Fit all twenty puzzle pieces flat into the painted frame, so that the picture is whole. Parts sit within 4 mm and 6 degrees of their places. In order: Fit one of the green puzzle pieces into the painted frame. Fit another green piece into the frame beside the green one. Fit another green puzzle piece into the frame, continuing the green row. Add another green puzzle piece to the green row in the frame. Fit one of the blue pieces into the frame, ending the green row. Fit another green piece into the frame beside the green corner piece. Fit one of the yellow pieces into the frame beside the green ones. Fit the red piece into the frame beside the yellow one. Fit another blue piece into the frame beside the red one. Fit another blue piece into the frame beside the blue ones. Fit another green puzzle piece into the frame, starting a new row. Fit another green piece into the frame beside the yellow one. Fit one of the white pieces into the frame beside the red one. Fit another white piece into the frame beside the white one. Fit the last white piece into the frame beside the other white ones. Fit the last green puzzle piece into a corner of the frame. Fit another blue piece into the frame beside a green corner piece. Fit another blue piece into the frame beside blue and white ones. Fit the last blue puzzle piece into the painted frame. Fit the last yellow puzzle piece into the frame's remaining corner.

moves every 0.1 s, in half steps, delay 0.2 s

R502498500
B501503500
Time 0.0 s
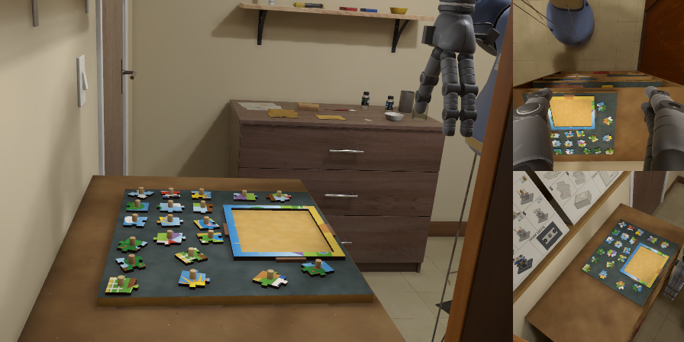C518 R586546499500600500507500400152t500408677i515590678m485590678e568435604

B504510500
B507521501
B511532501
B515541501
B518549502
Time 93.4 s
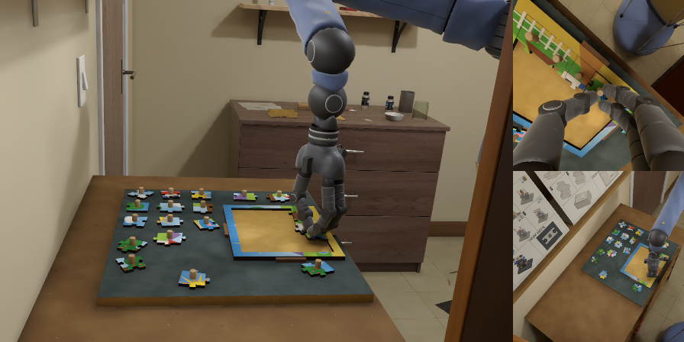C518 R539613521499600500570500428003t500488677i515516679m485511678e523480616

R502508498
R504506498
R504504498
R502502498
hold
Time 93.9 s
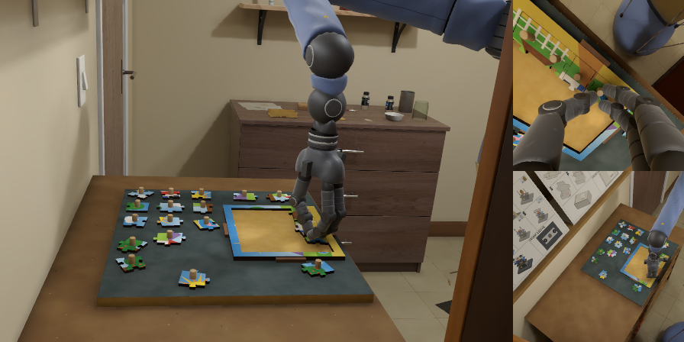C518 R539615521499600500570500428003t500488677i515516679m485511678e523482615

hold
R502500498t500501500
R502502498t500501500i500499500
Rt500499500i500501500m500501500
Rt500497500i500503500m500503500
R502498500t500496500i500504500m500504500
R502494500t500494500i500506500m500505500
R502490498t500490500i500509500m500509500
R502486498t500493500i500504500
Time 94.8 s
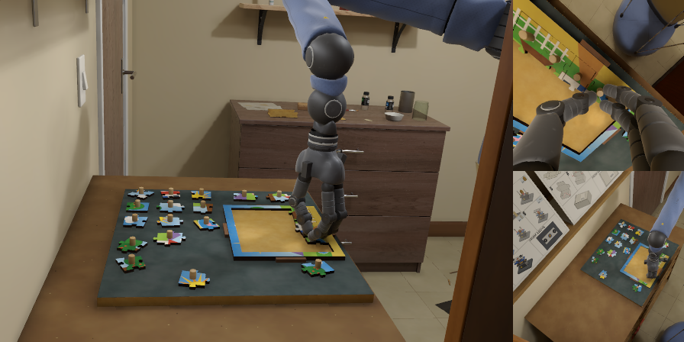C518 R539615521500600500570500428008t500485676i515518678m485513678e523482615

R502478498i500501500
R500472498500504500500i500498500
R486472502500518500500
R468476507500534498500e512486522
R442482515500558498500
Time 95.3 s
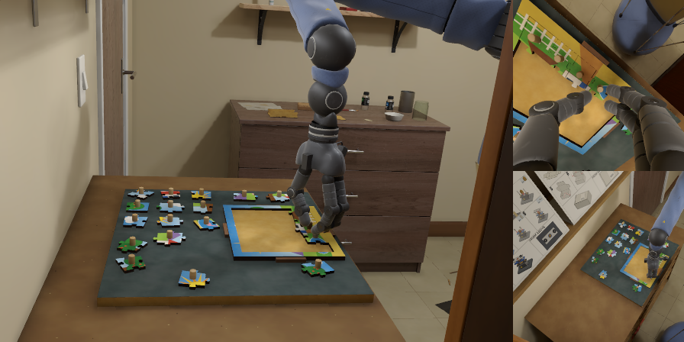C518 R538611521499600499568500426022t500477677i515522678m485522678e524480617

R422490519502580500500
R408496524502596500500e509516532
R404498524500602500500e509516530
R402498526500604500500e506522526
R404498526502604502500e502526520
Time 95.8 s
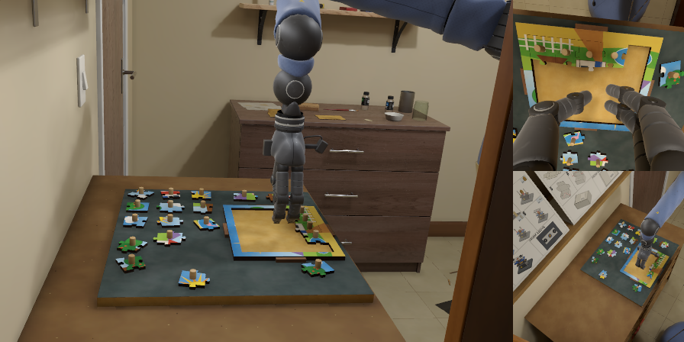C518 R519608526500600500507500400022t500477677i515522678m485522678e526479623

R406496524502604502500e500526514
R408498522500604502500e500522512
R414500522500600502500e498500494
R420502520500590502500e496494486
R440502513500570502500e496504492
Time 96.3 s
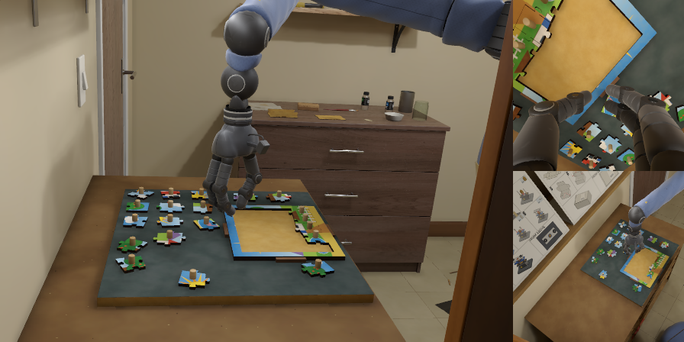C518 R493608533501600500422501437022t500477677i515522678m485522678e527484627

R462508509500548502500e496518500
R482508504500524502500
R494506500
hold
R504500498
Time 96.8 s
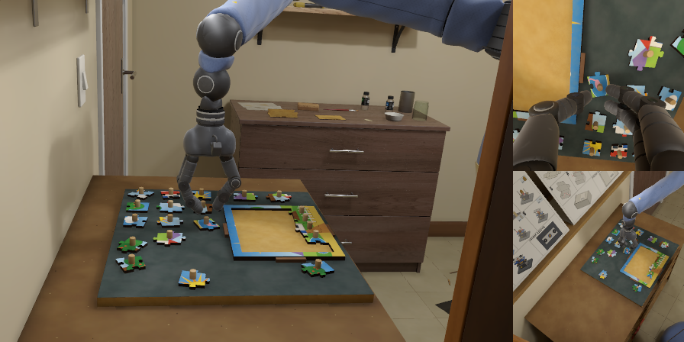C518 R481610536501600500402501479022t500477677i515522678m485522678e526485626

hold
hold
R502498498
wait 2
R502504498t500504500i500496500m500496500
R502510498t500505500i500495500m500495500
R502516498t500505500i500495500m500495500
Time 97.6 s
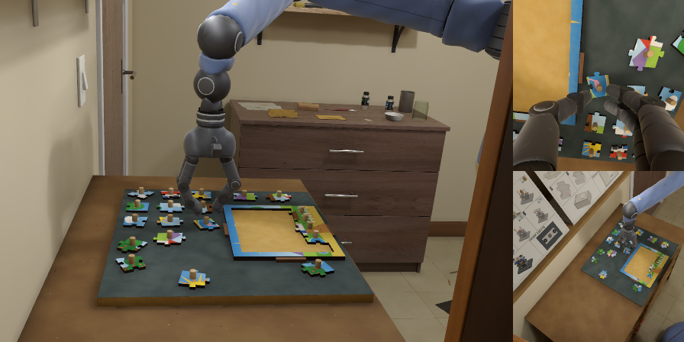C518 R481611536500600500402500479022t500477677i515522678m485522678e526486626

R504520498t500505500i500495500m500495500
R504516498t500505500i500495500m500495500
R502508498t500505500i500495500m500495500
R502502498t500505500i500495500m500495500
Rt500499500i500499500m500495500
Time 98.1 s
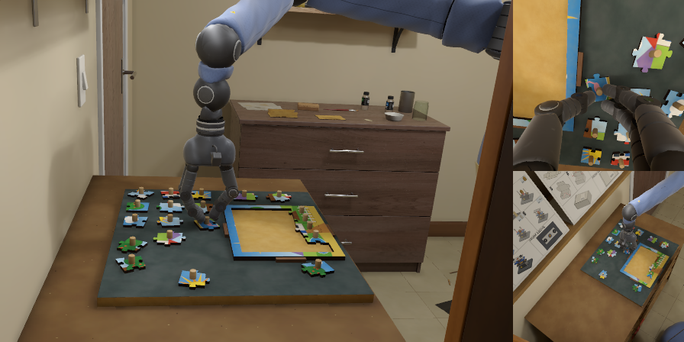C518 R481616535500600500402500479008t500485677i515515678m485515678e525489625

Ri500500499m500495500
Rt500502499i500497499m500500499
hold
R502496498m500502500
R502490498
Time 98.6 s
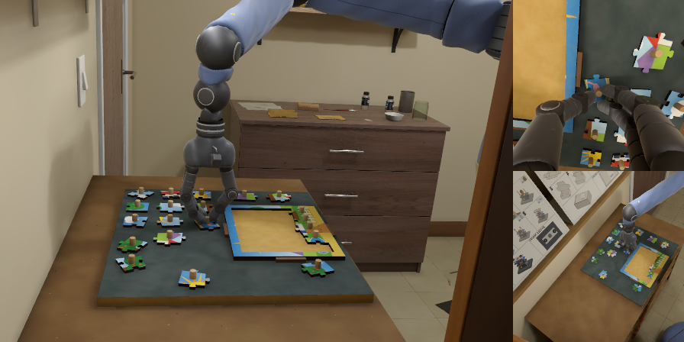C518 R481616535500600500402500479003t500485677i515514678m485508678e525489625

R502482498
R504470498500498500500
R510462496500490500500e504476498
R522460490502472500500
R536466481502452500500
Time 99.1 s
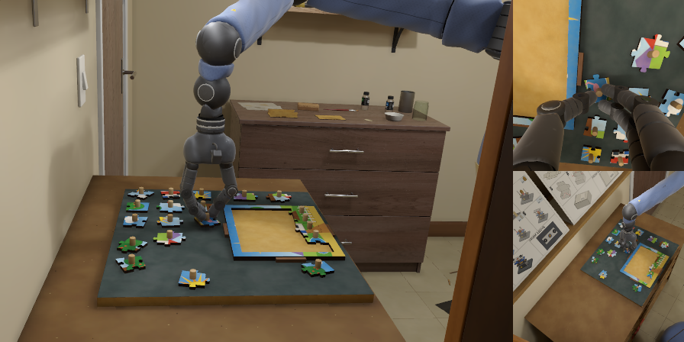C518 R482613535500600500402500479003t500486677i515514679m485511678e526488626

R552478473500430500500e502474490
R561488469500414500500e500474484
R567494467500406500500e498478480
R569496463500404500500e496482476
R571498465500404498500e496482476
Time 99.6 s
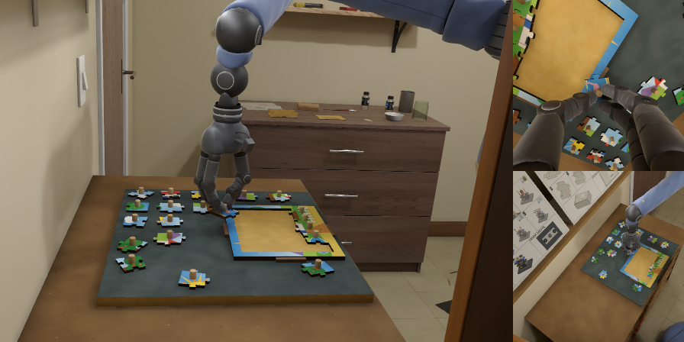C518 R492607531500600500425500434003t500486677i515514679m485511678e527479623

R571498465500404498500e496480474
R571498463500404500500e495480470
R573498463500404500500e493484466
R575498463500404500500e493484466
R575498463500404498500e493484464
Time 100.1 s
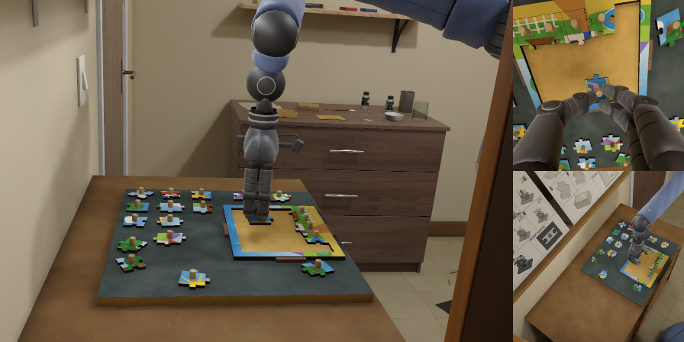C518 R510607522500600500504500400003t500486677i515514679m485511678e526472616

R577498465500404498500e493486460
R577498465500404498500e493486458
R575502467500408500500e491492458
R569508471500416500500e491496458
R554514477500436498500
